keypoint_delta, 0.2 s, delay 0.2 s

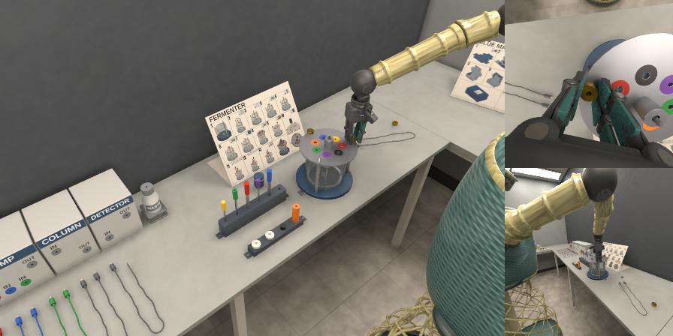R 355 911 1144, 0 100 0, -97 0 -25, 23. Base. Camera 1112, -2 68 73, 100 3 0

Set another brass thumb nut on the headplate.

R500500501477501478524501520 B500500500
